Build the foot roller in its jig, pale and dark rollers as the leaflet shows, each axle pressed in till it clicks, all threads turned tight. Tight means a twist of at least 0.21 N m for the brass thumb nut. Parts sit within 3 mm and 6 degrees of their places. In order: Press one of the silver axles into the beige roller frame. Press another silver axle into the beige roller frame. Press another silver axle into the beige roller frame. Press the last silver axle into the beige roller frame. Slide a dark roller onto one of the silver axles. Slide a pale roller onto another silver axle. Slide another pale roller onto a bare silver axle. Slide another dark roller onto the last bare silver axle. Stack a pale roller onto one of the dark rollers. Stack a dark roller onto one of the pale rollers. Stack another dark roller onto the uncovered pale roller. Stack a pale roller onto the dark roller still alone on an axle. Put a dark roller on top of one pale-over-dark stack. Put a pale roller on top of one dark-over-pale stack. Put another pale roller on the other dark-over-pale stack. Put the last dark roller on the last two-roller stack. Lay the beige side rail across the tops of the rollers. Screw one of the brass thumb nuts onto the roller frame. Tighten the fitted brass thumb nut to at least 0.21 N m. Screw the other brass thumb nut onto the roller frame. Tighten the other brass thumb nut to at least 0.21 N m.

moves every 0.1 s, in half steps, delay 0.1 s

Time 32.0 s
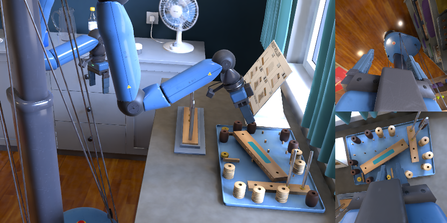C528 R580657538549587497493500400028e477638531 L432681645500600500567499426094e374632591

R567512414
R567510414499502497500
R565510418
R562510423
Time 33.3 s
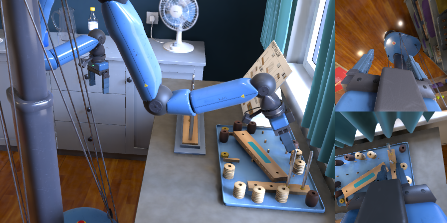C528 R604661507550587496492500400028e498632522 L432681645500600500567500426094e374632591

R517524499
R522532499
R524536498500498500472
R522534499
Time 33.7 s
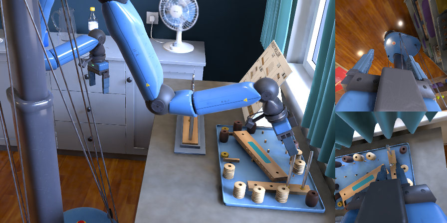C528 R607666506550587496492500400028e500631522 L432681645500600500567500426094e374632591

R517526499
R510514499
hold
hold
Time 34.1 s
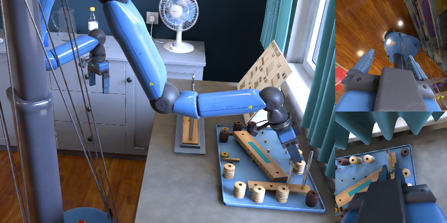C528 R611672506550587496493500400014e503629522 L432681645500600500567500426094e374632591

hold
hold
hold
R500480500
R499456502
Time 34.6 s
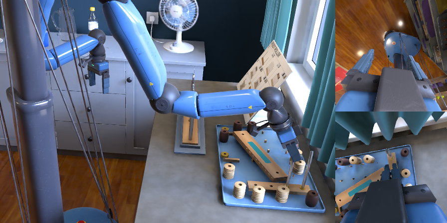C528 R611671506550587496493500400009e503629522 L432681645500600500567500426094e374632591

R496434507
R489424514
R475438527
R461466542
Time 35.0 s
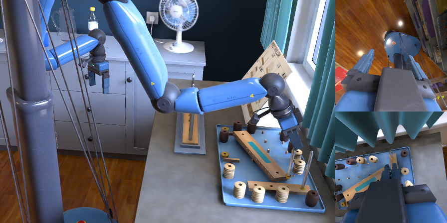C528 R610659508550586496493500400009e504629522 L432681645500600500567500426094e374632591

R447486562
R436496574
R431502578
R430502579
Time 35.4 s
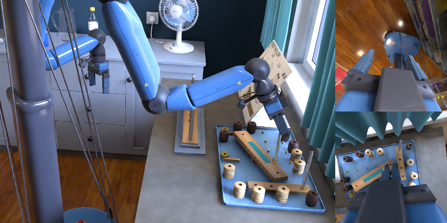C528 R599654520550586496493500400009e495633527 L432681645500600500567500426094e374632591

R429502581
R430502579
R429502581
R430500579
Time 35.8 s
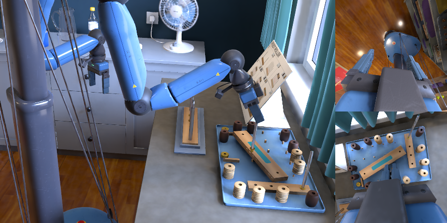C528 R583654538550586496493499400009e482637531 L432681645500600500567500426094e374632591

R430500579
R429502581
R429502581
R430500579
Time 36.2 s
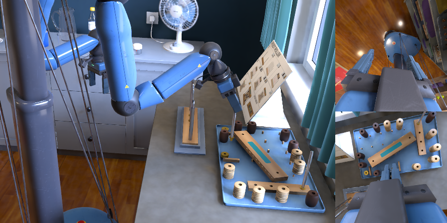C528 R568654556550586496493499400009e471638532 L432681645500600500567500426094e374632591

R432500580
R431502582
R429502581
R430502579
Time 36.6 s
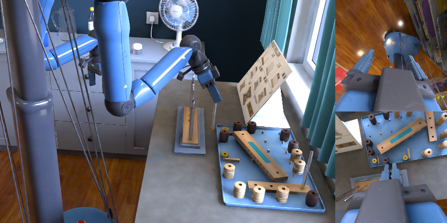C528 R550654577550586496493499400009e467639531 L432681645500600500567500426094e374632591

R434502577
R438502573
R453508556
R471514534
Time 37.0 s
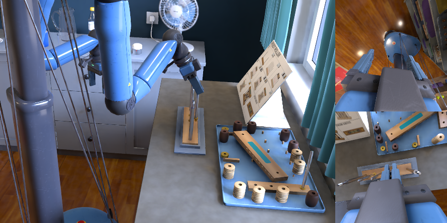C528 R538655591550586496493500400009e468638534 L432681645500600500567500426094e374632591

R488510516
hold
R500500500
hold
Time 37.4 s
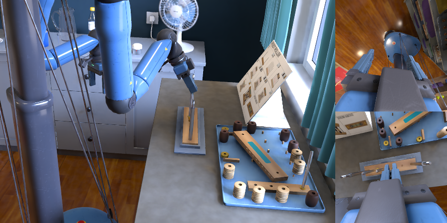C528 R534657596550587496493500400009e468638535 L432681645500600500567500426094e374632591

R500502500
R504514500
R509526501
R507530500
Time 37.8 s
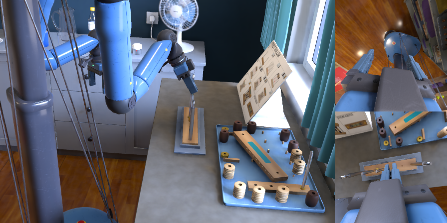C528 R534658596550587496493500400009e468638535 L432681645500600500567500426094e374632591

R504530500
R500522500
R498512499
R500510500
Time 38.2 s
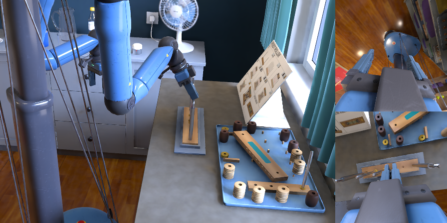C528 R535664596550587496493500400009e467638533 L432681645500600500567500426094e374632591

R500514500
hold
R500502500
hold
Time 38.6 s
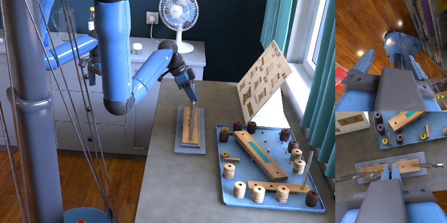C528 R535667596550587496493500400009e466639532 L432681645500600500567500426094e374632591

hold
R500506500
R500512500
R500514500
R498516499
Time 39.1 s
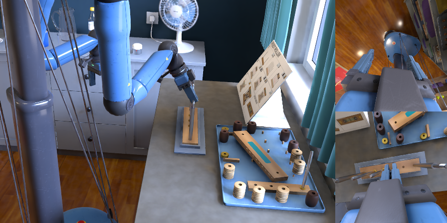C528 R535668596550586496493500400009e466639532 L432681645500600500567500426094e374632591

R500524500
R500528500
R501528498
hold
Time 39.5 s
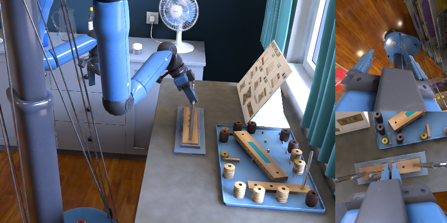C528 R535668596551586496493500400009e466638532 L432681644501600500567499426094e374631591

hold
R501514498
R501502498500500504519
R500498500
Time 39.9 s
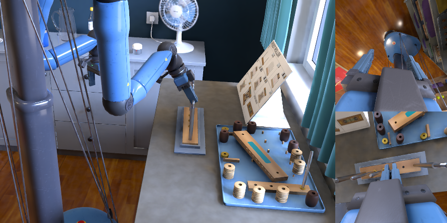C528 R535668596551586497493500400009e466639532 L432681644501600500567499426094e374632591

hold
hold
hold
hold
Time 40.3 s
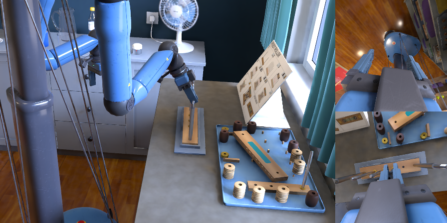C528 R535668596550587496493500400021e466639532 L432681645500600500567500426094e374632591

hold
R503500499
hold
hold
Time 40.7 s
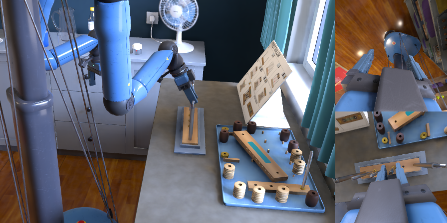C528 R535668596549587496493500400028e466639532 L432681645500600500567500426094e374632591

hold
R490484501
R481466500
R479456497
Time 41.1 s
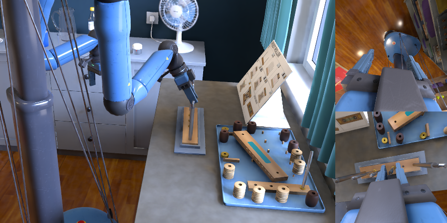C528 R534667596549587496493500400028e466639532 L432681645500600500567500426094e374632591

R484452491
R508460470
R532474449
R552486435
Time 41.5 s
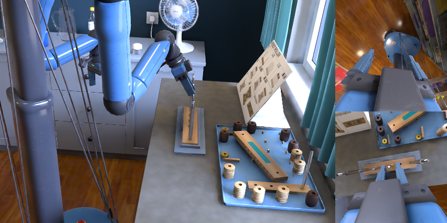C528 R532657593549587497493500400028e466639532 L432681645500600500567500426094e374632591

R566492427
R571494423
R570496425
R570496425
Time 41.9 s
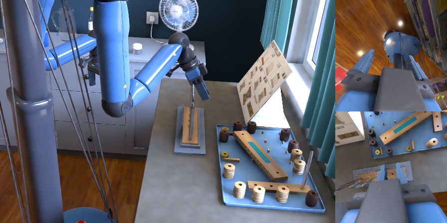C528 R545655577549587497493500400028e465639530 L432681645500600500567500426094e374632591

R571496426
R572500426
R572502426
R573502427
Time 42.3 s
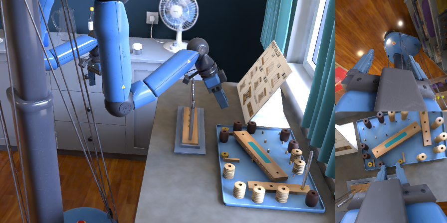C528 R561654561549587497493500400028e468639530 L432681645500600500567499426094e374632591

R575504428499502497500
R577508429
R576510431
R574510430
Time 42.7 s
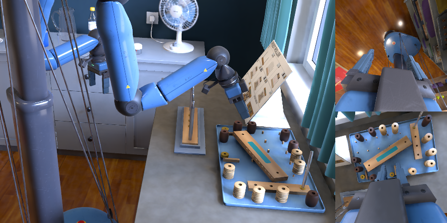C528 R577655544550587497493500400028e477638531 L432681645500600500567499426094e374632591

R576510431
R576510431
R576510431
R576508431
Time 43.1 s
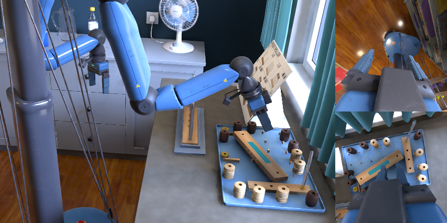C528 R593658529550587496493500400028e489635529 L432681645500600500567499426094e374632591

R575508433
R571508435
R566508439
R551506453
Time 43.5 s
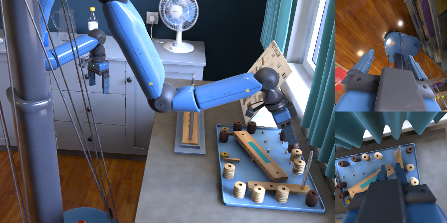C528 R609660513550587496493500400028e503630524 L432681645500600500567500426094e374632591

R533504471
R517502487
hold
hold
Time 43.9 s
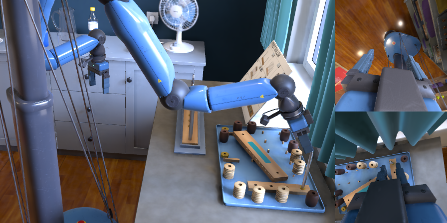C528 R617661505550587496492500400028e511625521 L432681645500600500567500426094e374632591

hold
hold
R509512501
R516526500500498500500
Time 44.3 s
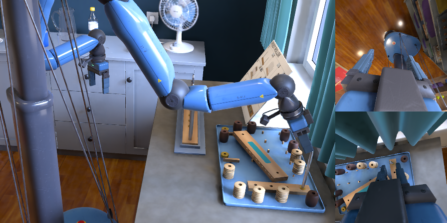C528 R617661506550587496492500400028e511625521 L432681645500600500567500426094e374632591

R521532501
R522534499500500500472
R519532500
R516526500
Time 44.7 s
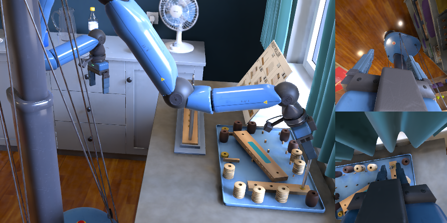C528 R622669505550587497493500400028e515623520 L432681645500600500567500426094e374632591

R509514501
hold
hold
hold
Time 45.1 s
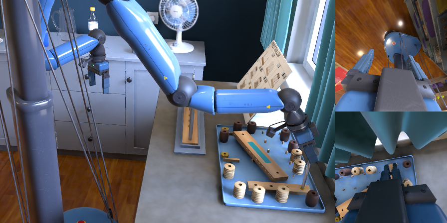C528 R624672505550587496493500400010e516622520 L432681645500600500567500426094e374632591

R500498500
hold
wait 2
R500478500
R499454502
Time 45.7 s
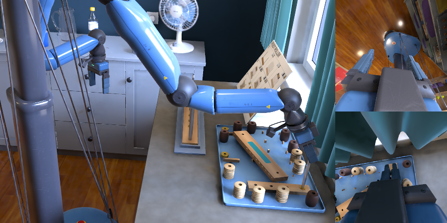C528 R624671505550587496493500400009e516622520 L432681645500600500567500426094e374632591

R494434506
R486424512
R470440524
R454468538
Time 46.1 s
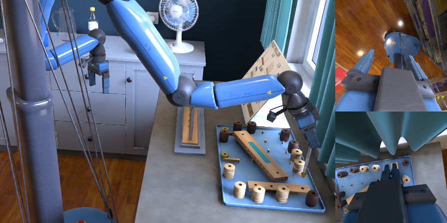C528 R622656507550586496493500400009e515622521 L432681645500600500567500426094e374632591

R436488553
R423498564
R417502570
R416502571
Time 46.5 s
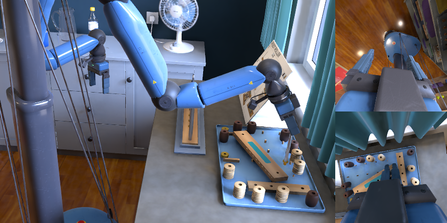C528 R607654520550586496493500400009e505629525 L432681645500600500567500426094e374632591

R416502571
R416504571
R417504570
R417502570
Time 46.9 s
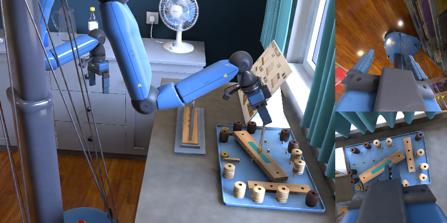C528 R589654535550586496493500400009e489635530 L432681645500600500567500426094e374632591

R416502571
R416502571
R416502571
R417502570
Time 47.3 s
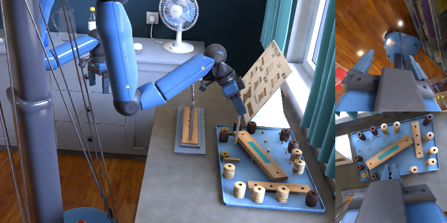C528 R570654551550586496493500400009e474638531 L432681645500600500567500426094e374632591

R417504570
R416504571
R418502572
R419502571
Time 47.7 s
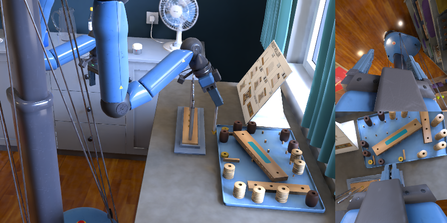C528 R552655567550586496493500400009e464639529 L432681645500600500567500426094e374632591

R421502567
R426504563
R444510548
R466516531
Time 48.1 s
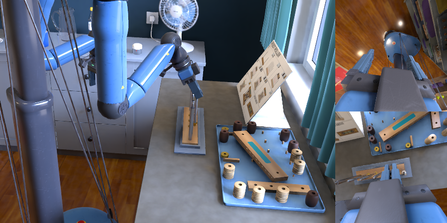C528 R536655581550586496493500400009e462639526 L432681645500600500567500426094e374632591

R484512516
hold
hold
hold
R504512500
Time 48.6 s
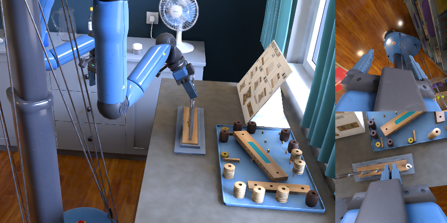C528 R533657584550587496493500400009e462639526 L432681645500600500567500426094e374632591

R509526501
R507532500
R504530500
R502522501
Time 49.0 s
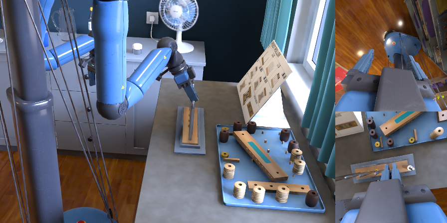C528 R534663584550587496493500400009e461639525 L432681645500600500567500426094e374632591

R500512500
R497510501
R498514499
hold
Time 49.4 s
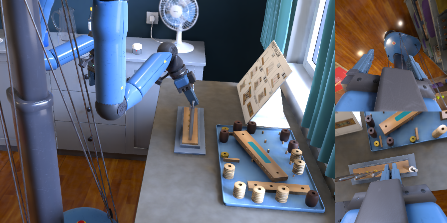C528 R534666584550587496493500400009e461638524 L432681645500600500567500426094e374632591

R500502500
hold
hold
R500506500
R500512500
